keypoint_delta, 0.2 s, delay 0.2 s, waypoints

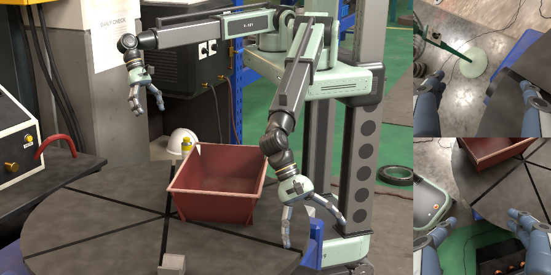R -208 554 1731, 32 86 -40, -64 -12 -76, 90, tips 0 -54 145, 12 53 147, -12 53 147. L 257 700 1147, 39 81 -43, -92 38 -11, 126, tips 0 77 144, 12 -74 147, -12 -74 147. Camera 739, -1 36 93, 100 2 0

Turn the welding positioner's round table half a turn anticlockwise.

R500500500503501503497500496t500500500i500501500m500501500 L502508508505505508502495498t500498501
